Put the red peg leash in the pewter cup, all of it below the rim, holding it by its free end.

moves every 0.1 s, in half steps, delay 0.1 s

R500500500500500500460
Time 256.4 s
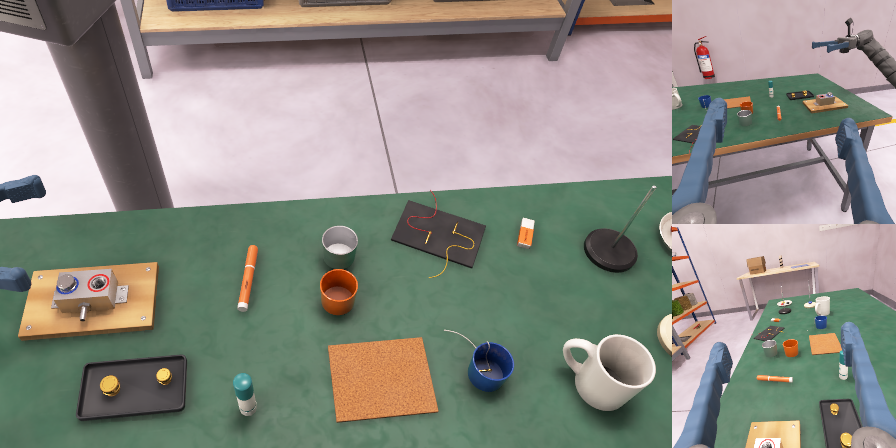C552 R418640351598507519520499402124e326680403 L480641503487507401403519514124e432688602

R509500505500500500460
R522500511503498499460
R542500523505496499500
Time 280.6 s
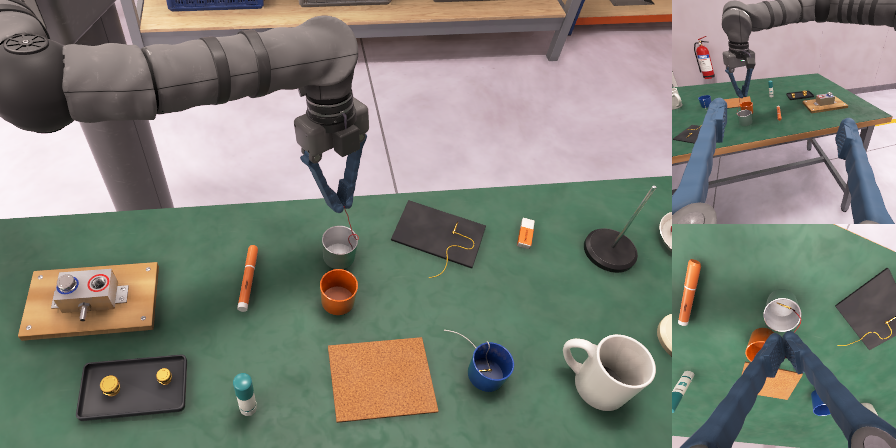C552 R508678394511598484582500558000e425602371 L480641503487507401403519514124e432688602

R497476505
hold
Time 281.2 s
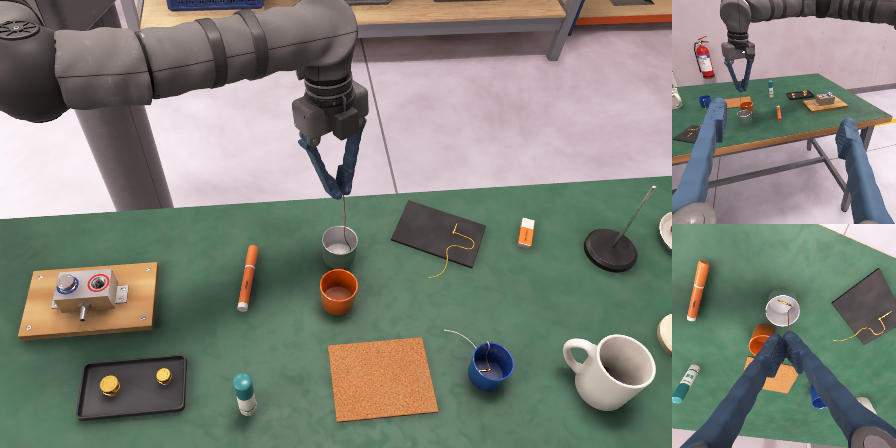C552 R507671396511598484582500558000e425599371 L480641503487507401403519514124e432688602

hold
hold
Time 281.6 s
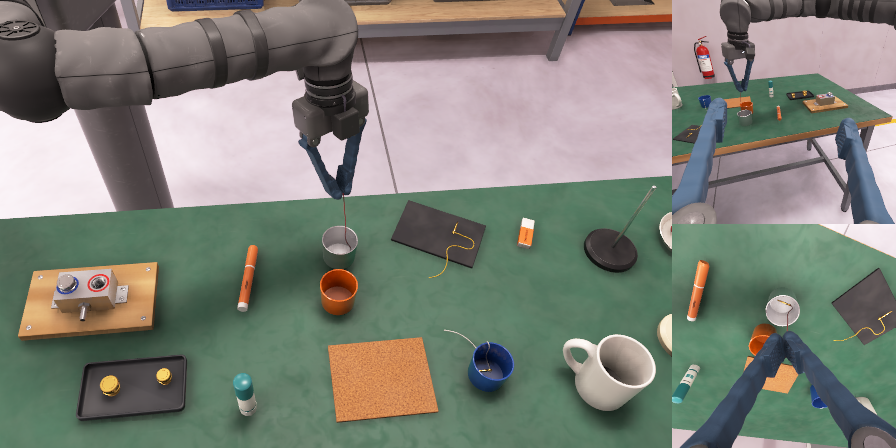C552 R507671396510598484582500558000e425599371 L480641503487507401403519514124e432688602

hold
hold
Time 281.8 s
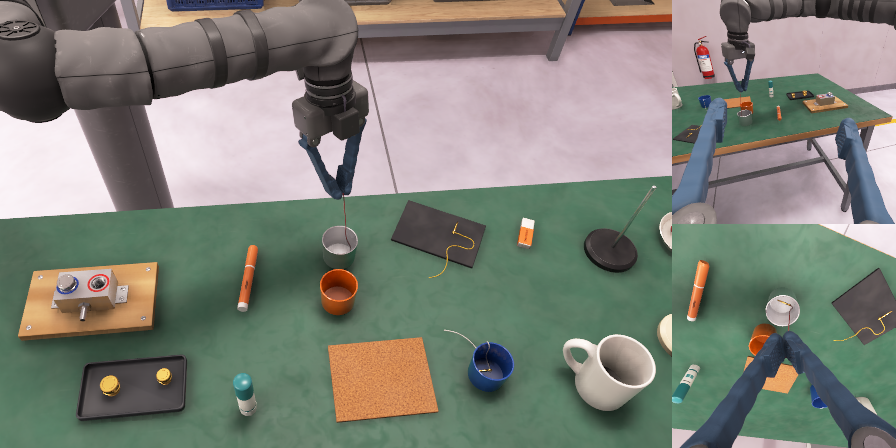C552 R507671396510598484582500558000e425599371 L480641503487507401403519514124e432688602

hold
hold
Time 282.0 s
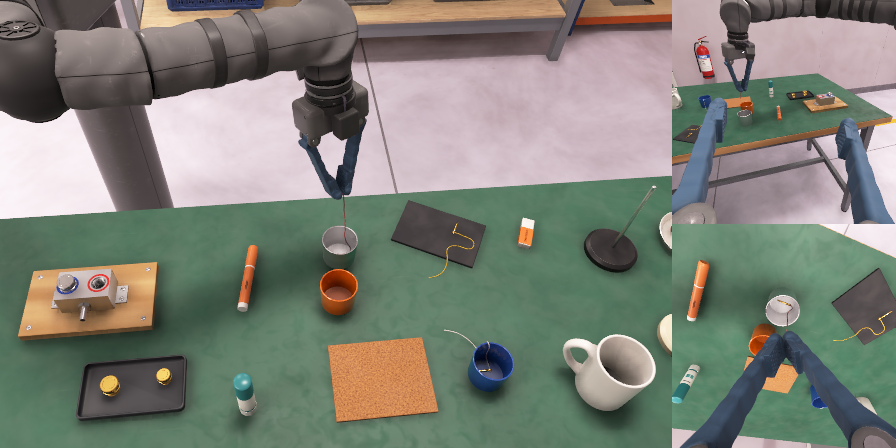C552 R507671396510598484582500558000e425599371 L480641503487507401403519514124e432688602

hold
hold
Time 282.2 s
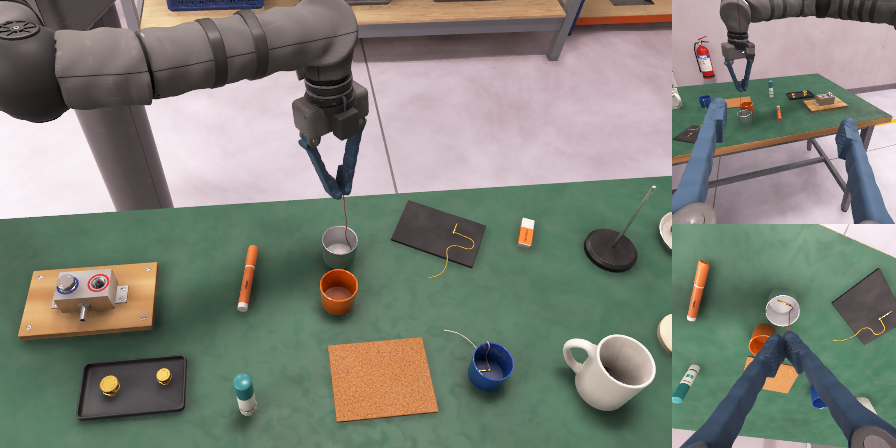C552 R507671396510598484582500558000e425599371 L480641503487507401403519514124e432688602

hold
hold
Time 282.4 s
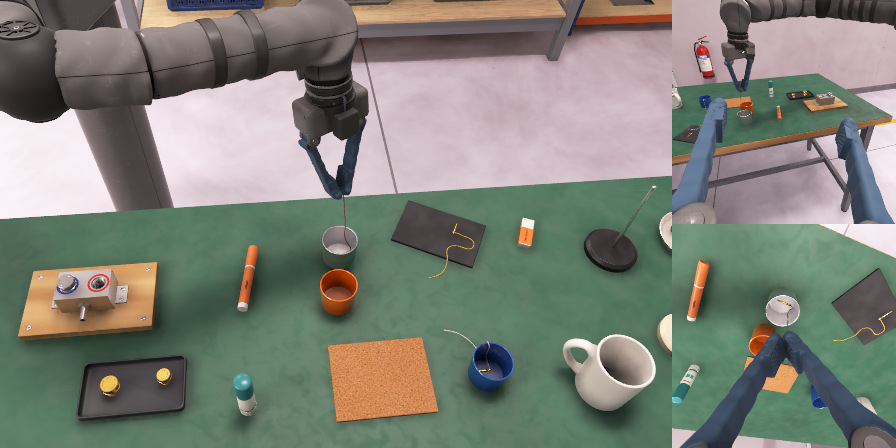C552 R507671396510598484582500558000e425599371 L480641503487507401403519514124e432688602

hold
hold
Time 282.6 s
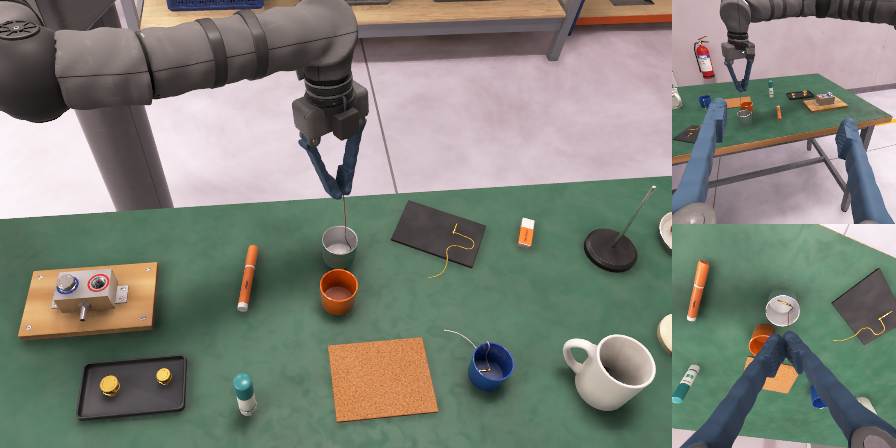C552 R507671396510598484582500558000e425599371 L480641503487507401403519514124e432688602

R498506499
R496512500
R493520500
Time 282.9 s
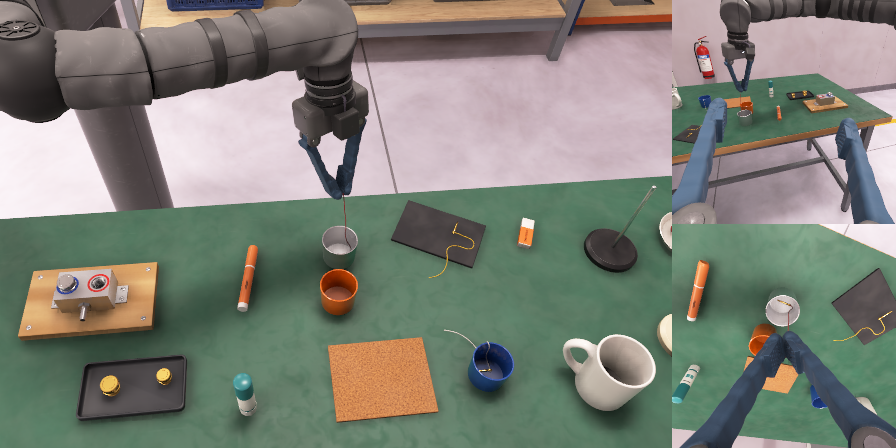C552 R507671396510598484582500558000e425599371 L480641503487507401403519514124e432688602

R488524500
R488526500
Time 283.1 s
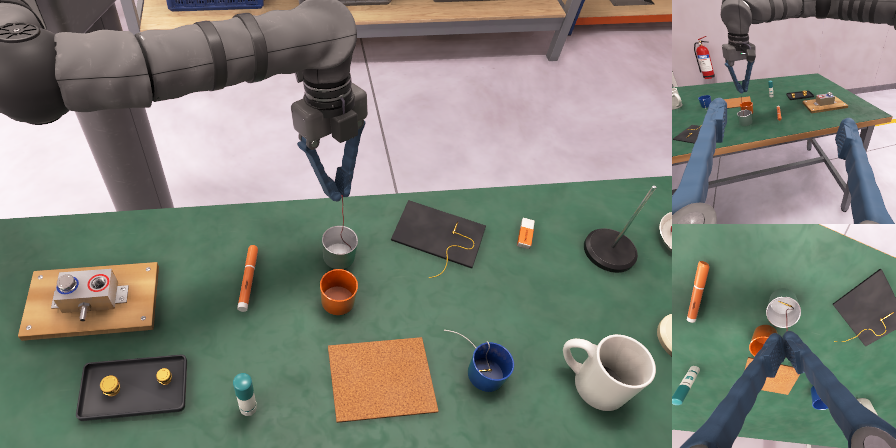C552 R507672395510598484582500558000e425600371 L480641503487507401403519514124e432688602

R487528499
R490528501
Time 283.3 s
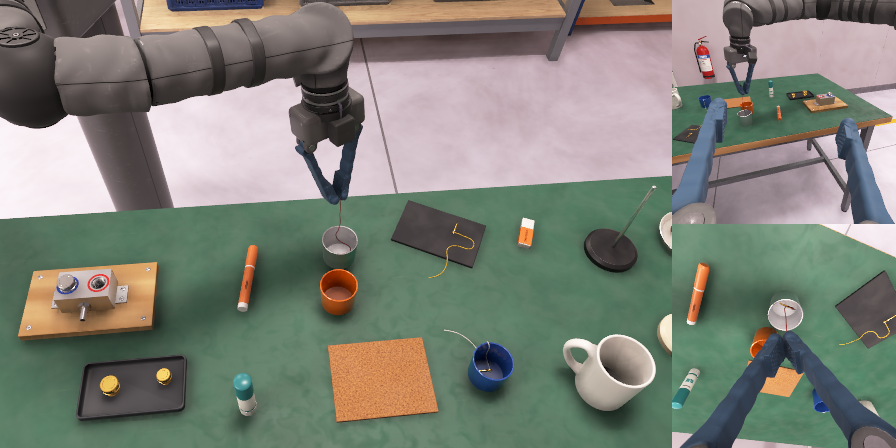C552 R506675395511598484582500558000e424601370 L480641503487507401403519514124e432688602

R493530500
R496530500
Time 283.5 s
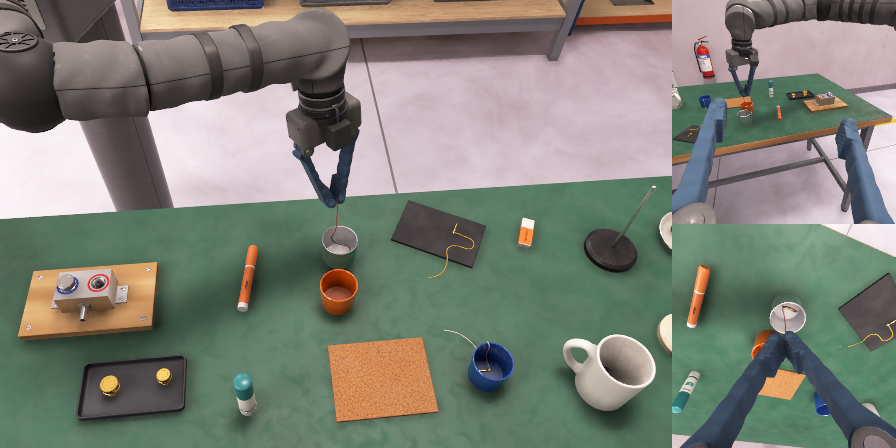C552 R505677395510598484582500558000e423602370 L480641503487507401403519514124e432688602

R498528499
R500528500
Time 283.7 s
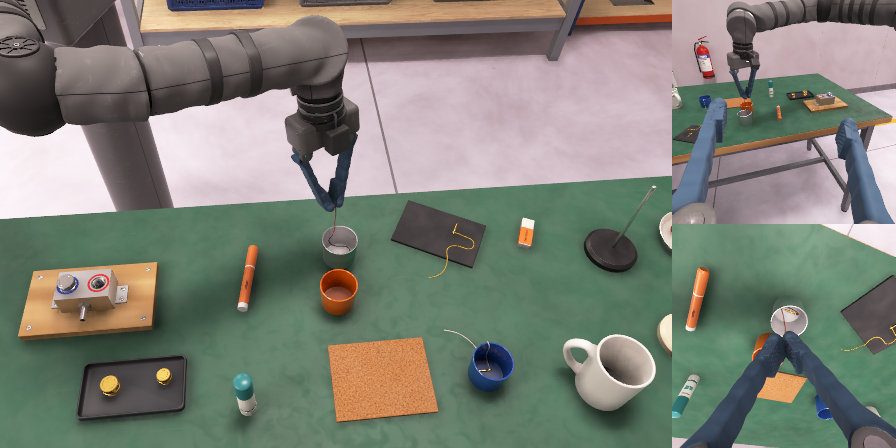C552 R505678395510598484582500558000e423603370 L480641503487507401403519514124e432688602

R503528499
R504528500
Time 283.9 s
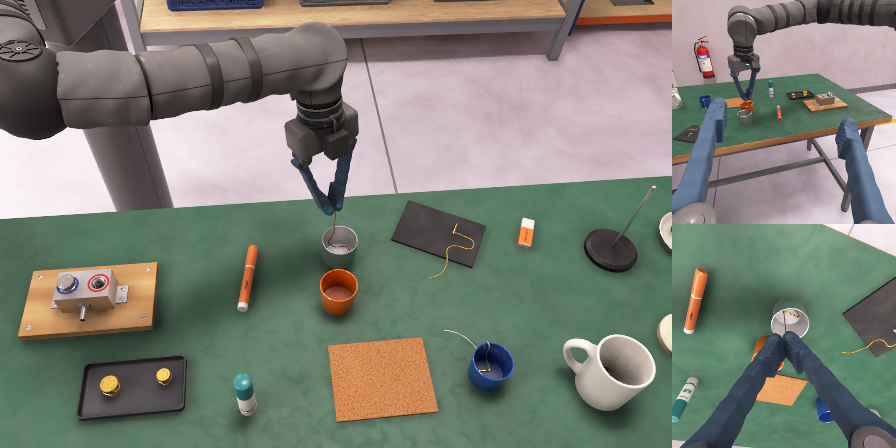C552 R504681395510598484582500558000e423604369 L480641503487507401403519514124e432688602

R504526500
R504524500
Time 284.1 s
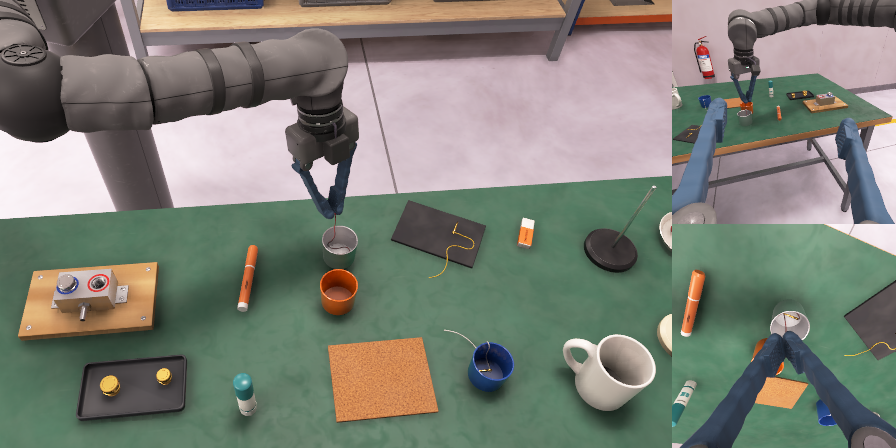C552 R505683395510598484582500558000e424605370 L480641503487507401403519514124e432688602

R504524500
R504522500
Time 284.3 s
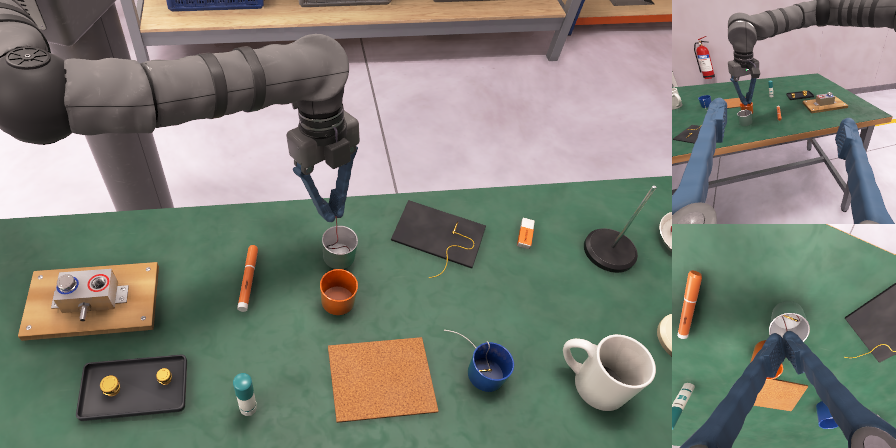C552 R505685395510598484582500558000e424606370 L480641503487507401403519514124e432688602

R504518500
hold
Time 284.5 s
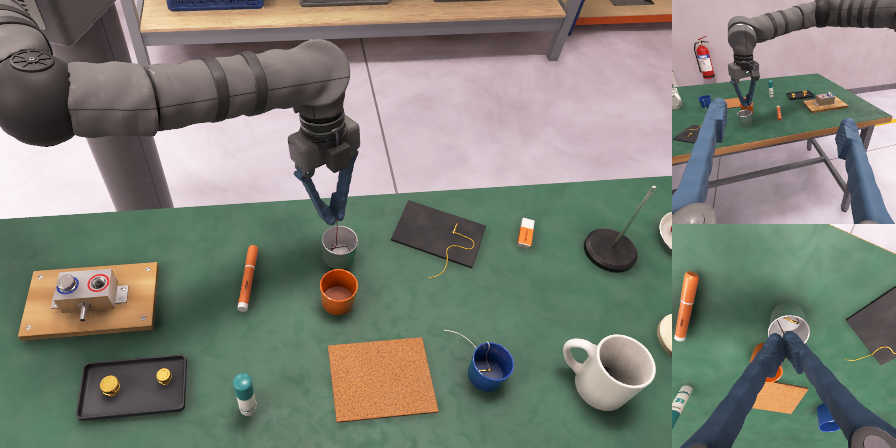C552 R505687395510598484582501558000e425607370 L480641503487507401403519514124e432688602

R500506500
hold
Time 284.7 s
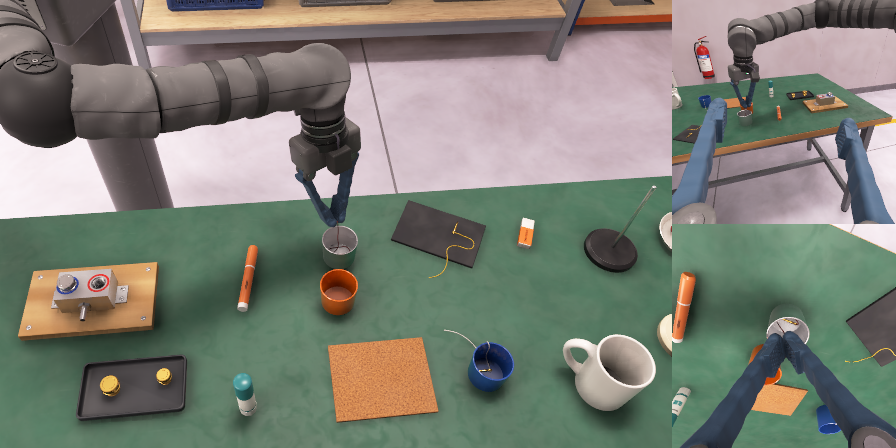C552 R506688395510598484582500558000e425608370 L480641503487507401403519514124e432688602

hold
hold
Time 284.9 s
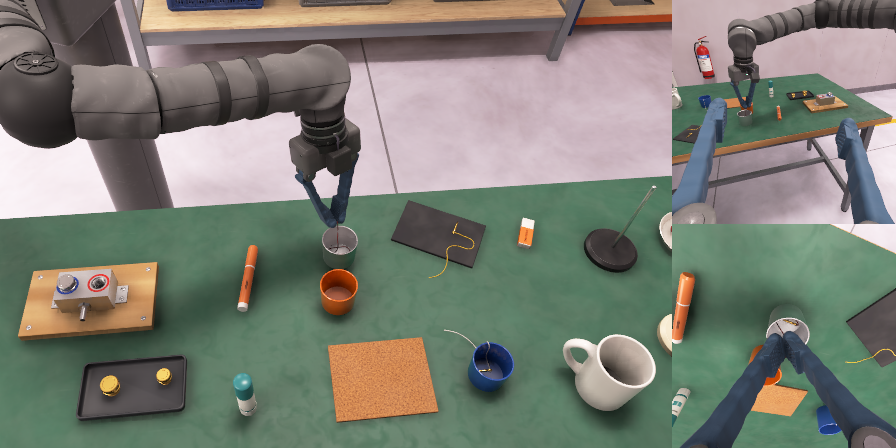C552 R506689395510598484582500558000e425608370 L480641503487507401403519514124e432688602

R501506498
R502512497
R503518490
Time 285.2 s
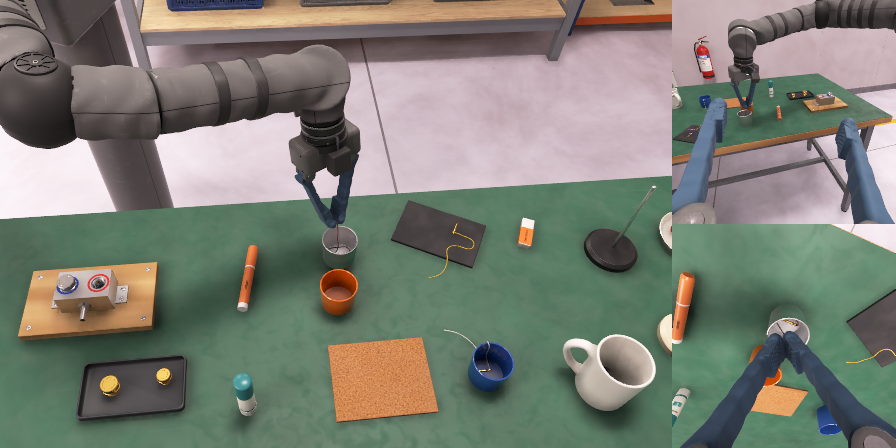C552 R506689395511598484582500558000e425608370 L480641503487507401403519514124e432688602

R506520487
R509522485
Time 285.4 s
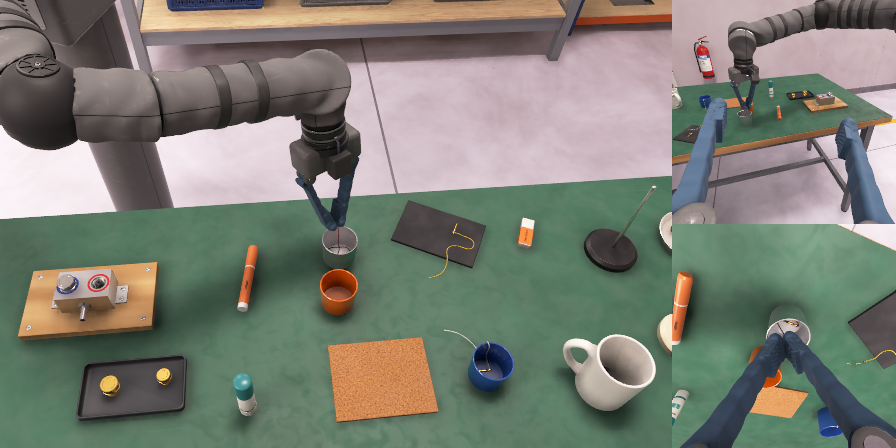C552 R506690395510598484582500558000e425609370 L480641503487507401403519514124e432688602

R513522487
R515522490
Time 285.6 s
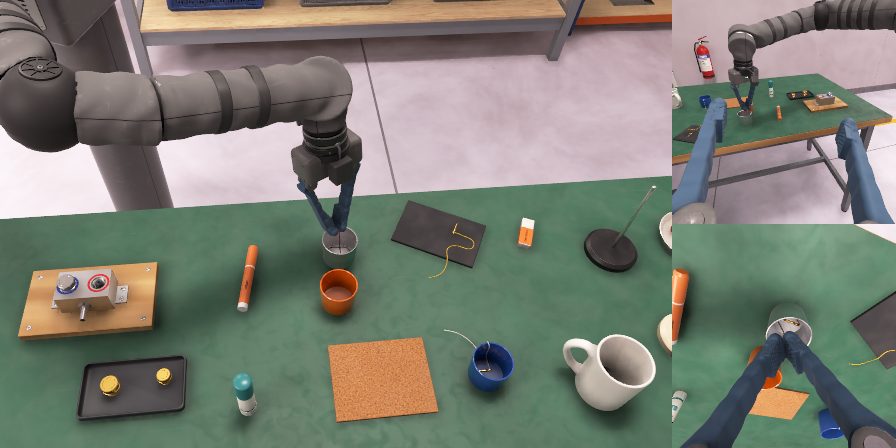C552 R507692393510598485582500558000e425610370 L480641503487507401403519514124e432688602

R518522494
R514522497
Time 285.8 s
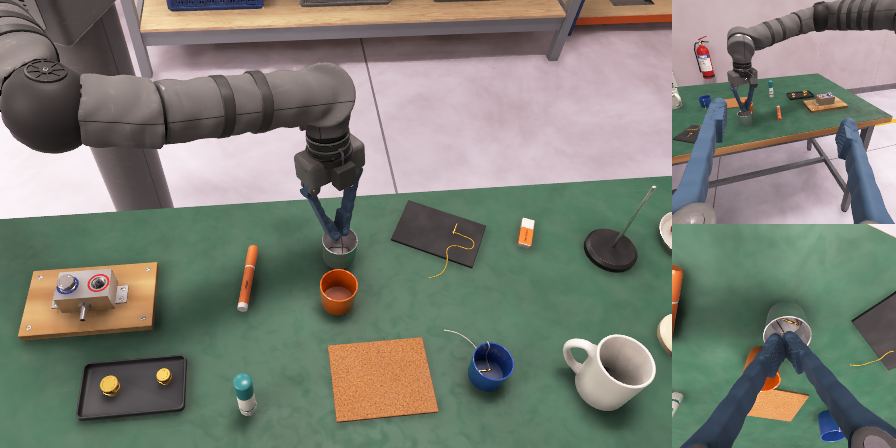C552 R508694393510598485582501558000e426611371 L480641503487507401403519514124e432688602

R511522497
R505520499
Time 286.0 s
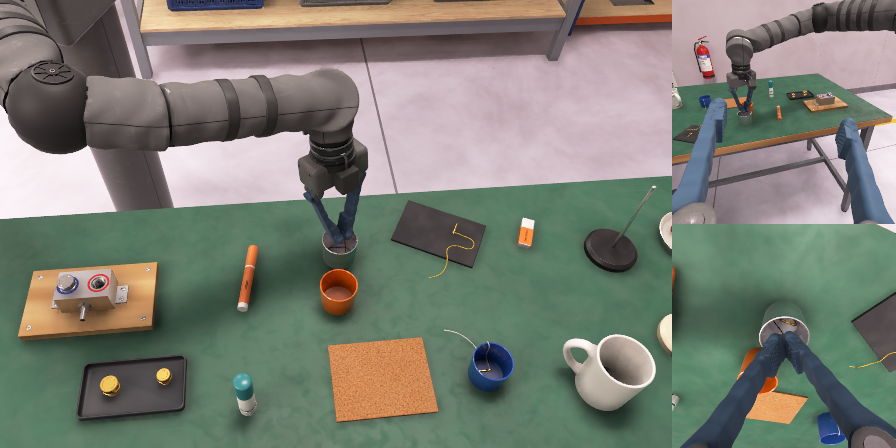C552 R509696392510598485582501558000e427612372 L480641503487507401403519514124e432688602

R503520499
R500520500
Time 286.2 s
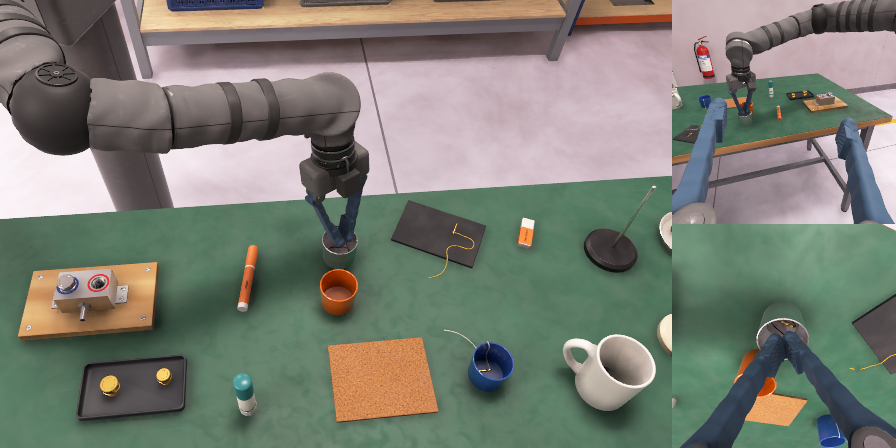C552 R509697392510598485582500558000e428613372 L480641503487507401403519514124e432688602

R500520500
R500518500
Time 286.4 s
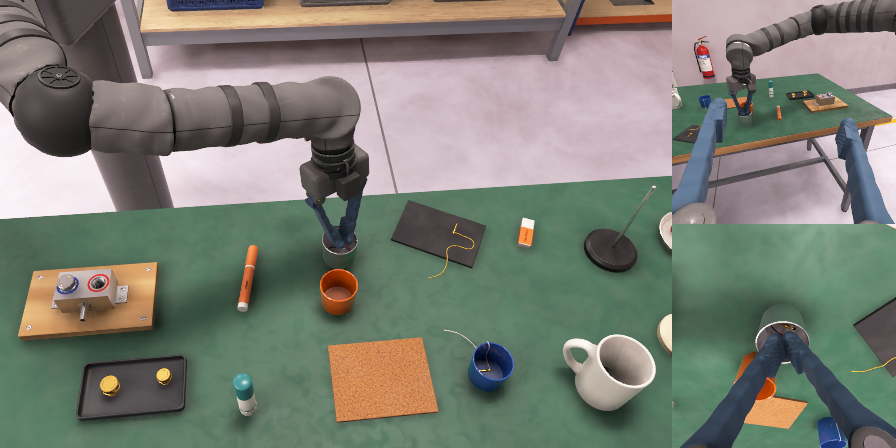C552 R510699392510598484582500558000e428614372 L480641503487507401403519514124e432688602

R500514500
R500510500
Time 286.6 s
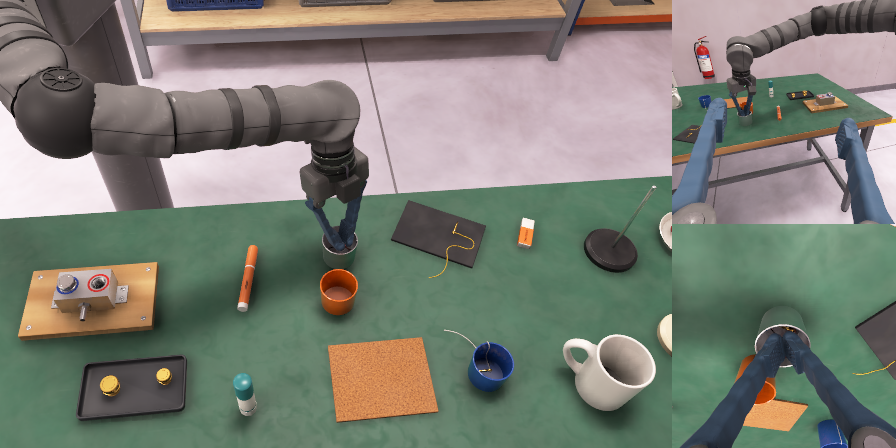C552 R510700392510598484582500558000e428614373 L480641503487507401403519514124e432688602

hold
hold
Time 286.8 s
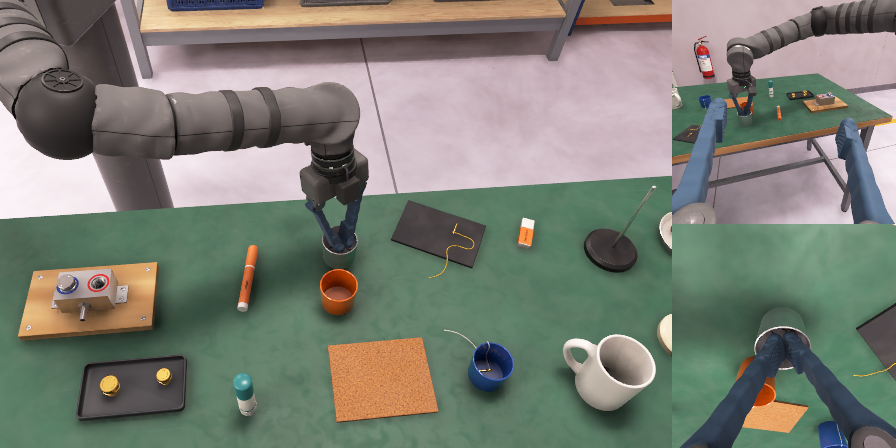C552 R510701392510598484582500558000e428615373 L480641503487507401403519514124e432688602

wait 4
R500500500500500500510
R500500500500500500507
hold
hold
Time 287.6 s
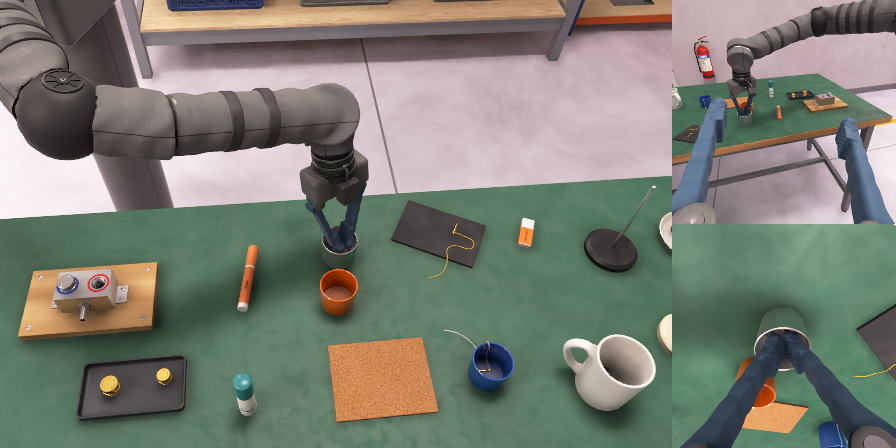C552 R510701392510598484582500558000e428615373 L480641503487507401403519514124e432688602

hold
hold
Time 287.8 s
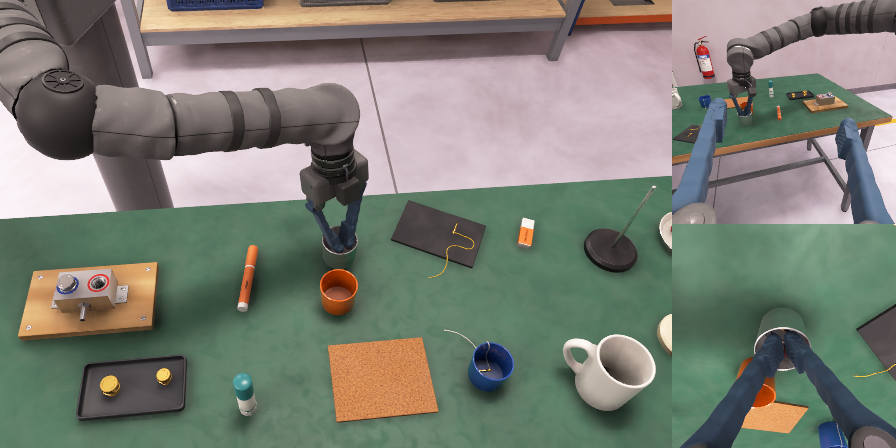C552 R510701392510598484582500558002e428615373 L480641503487507401403519514124e432688602

R500492500
R498480499
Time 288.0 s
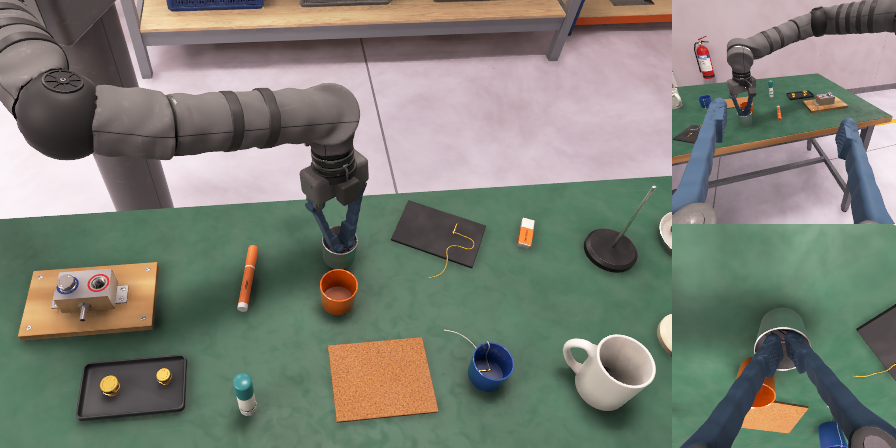C552 R510701392510598484582500558004e428615373 L480641503487507401403519514124e432688602

R496460500
R492438502
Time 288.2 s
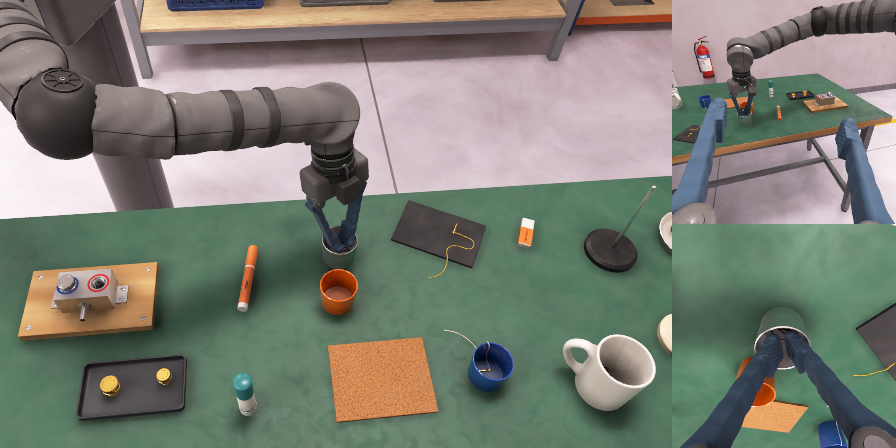C552 R510700392511598484582500558004e428615373 L480641503487507401403519514124e432688602

R481418508500500500540
R468404514500500500540
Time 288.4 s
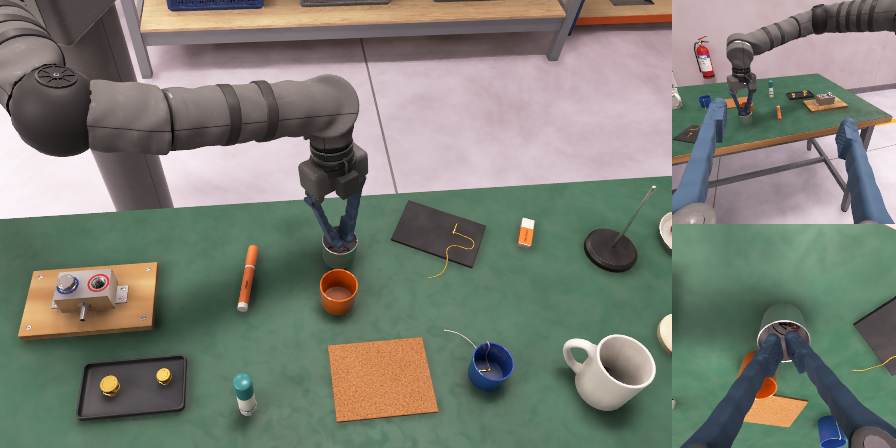C552 R509696392511598484582500558004e427612372 L480641503487507401403519514124e432688602

R451400519500500500540
R433404523500500500540
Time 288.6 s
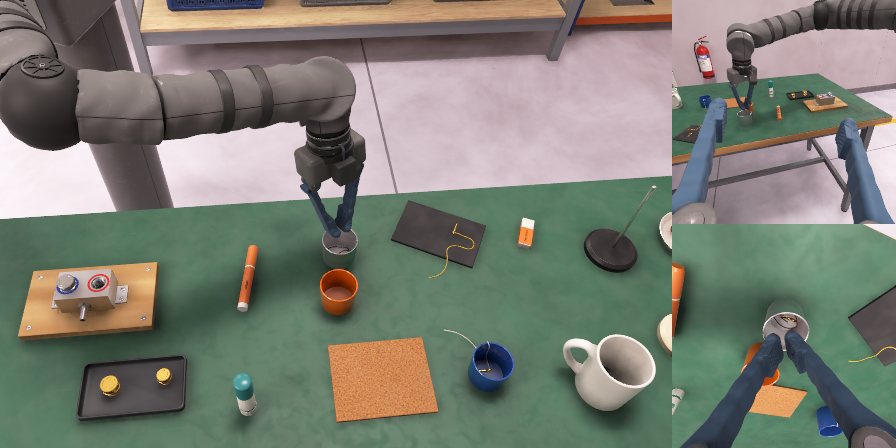C552 R507689393511598484582500558004e425608370 L480641503487507401403519514124e432688602

R422418528501500503540
R420434529501500503517e451470473
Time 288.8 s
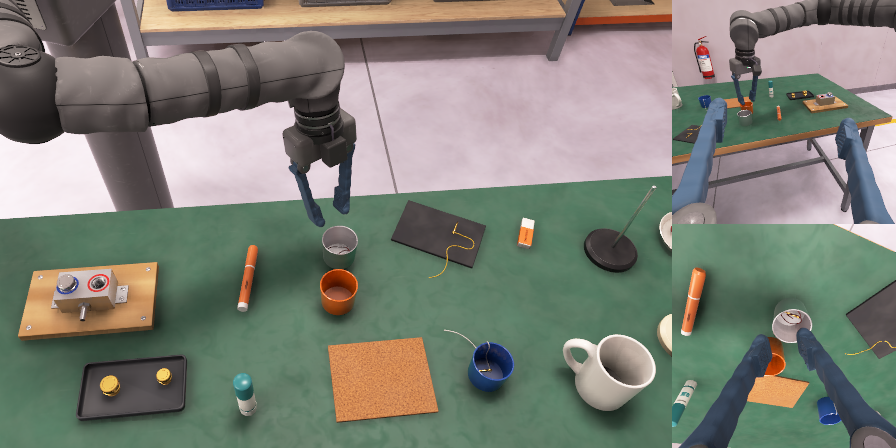C552 R503681395511598484582500558043e422604368 L480641503487507401403519514124e432688602

R428454527
R443470522
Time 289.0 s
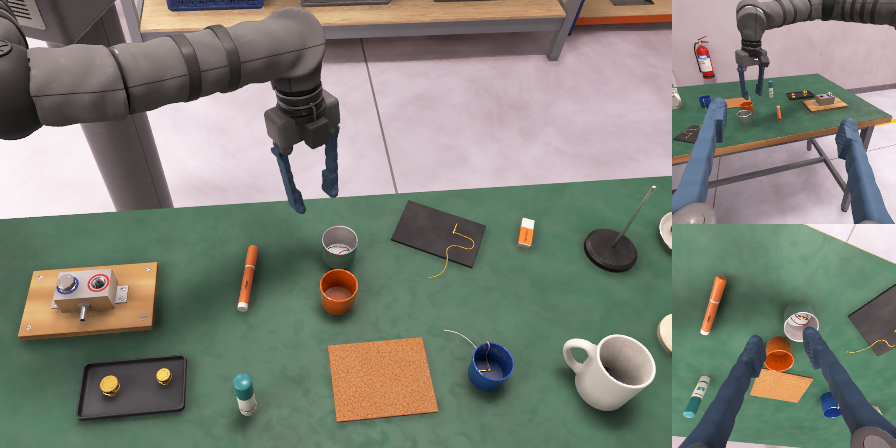C552 R498677397511598484582500558044e417601366 L480641503487507401403519514124e432688602

R461482514
R479490508
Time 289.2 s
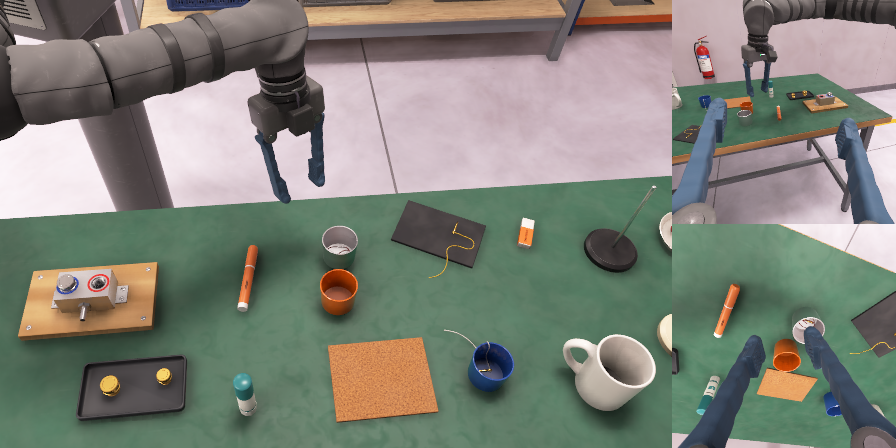C552 R492673399511598484582500558046e414600364 L480641503487507401403519514124e432688602

hold
hold
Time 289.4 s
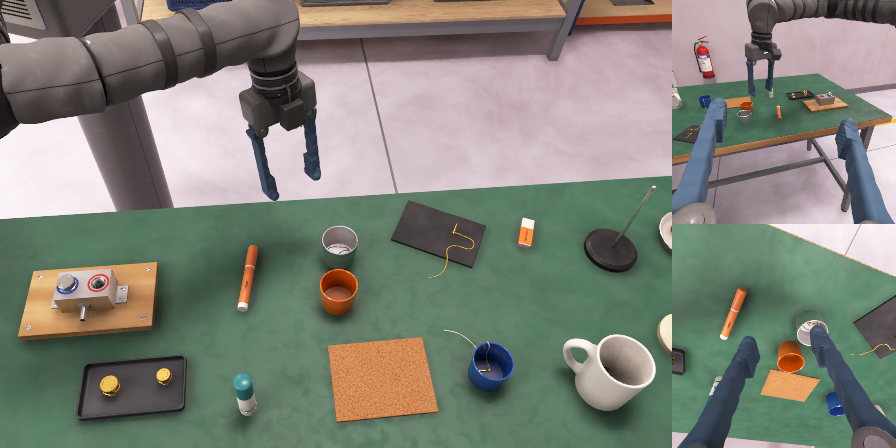C552 R489671400511598484582500558060e413599364 L480641503487507401403519514124e432688602

hold
hold
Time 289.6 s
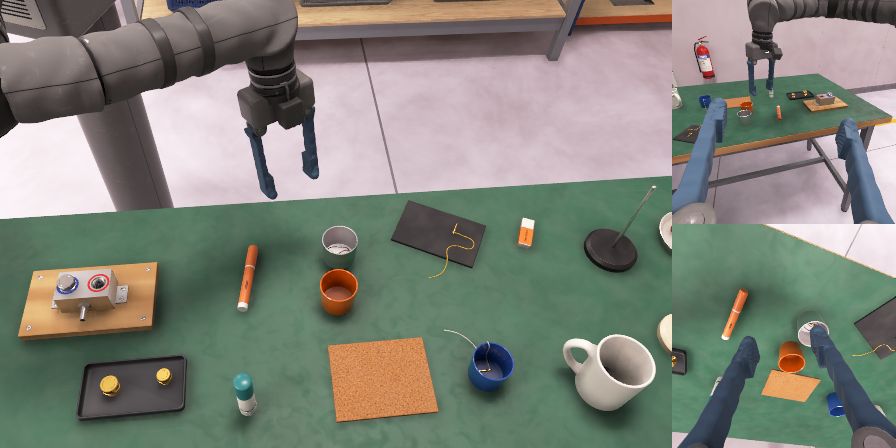C552 R489671400511598485582500558060e413599364 L480641503487507401403519514124e432688602

hold
hold
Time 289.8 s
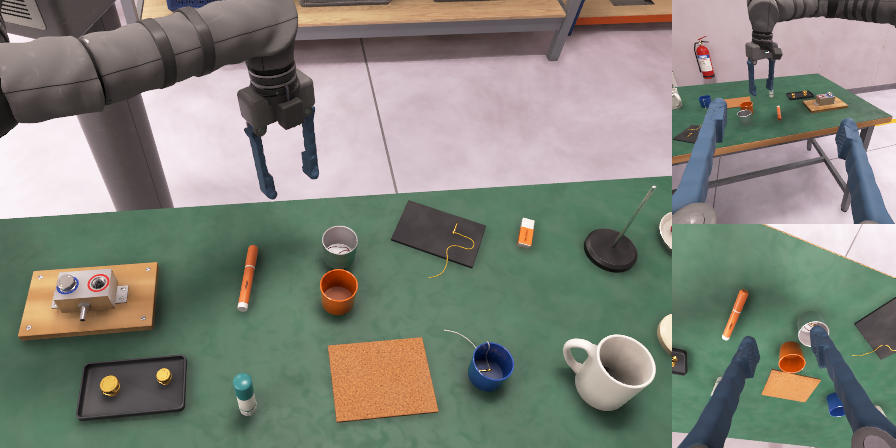C552 R488671400510598485582500558060e413599364 L480641503487507401403519514124e432688602

hold
hold
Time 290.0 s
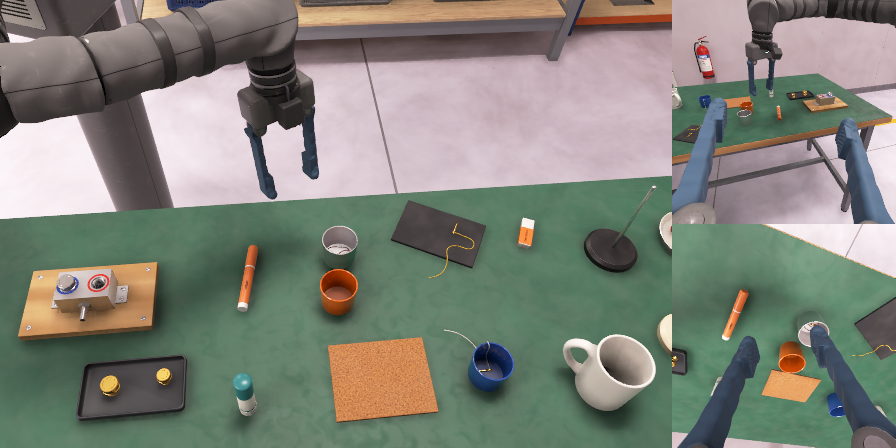C552 R488671400510598485582500558060e413599364 L480641503487507401403519514124e432688602

hold
hold
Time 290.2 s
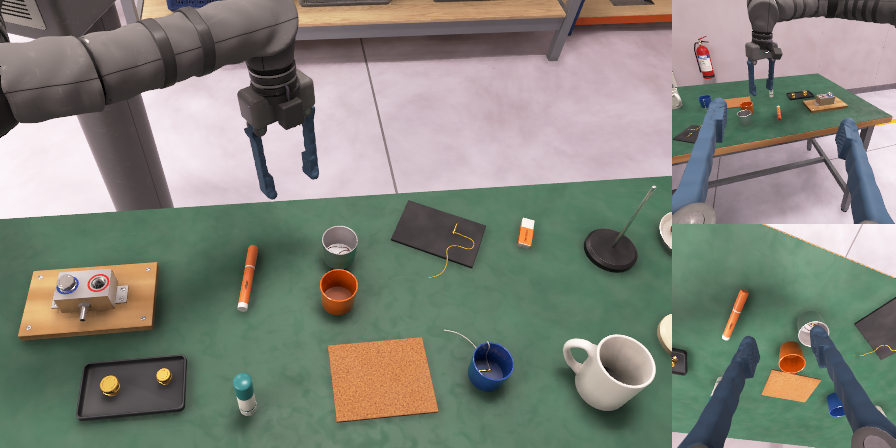C552 R488671400510598485582500558060e413599364 L480641503487507401403519514124e432688602

done
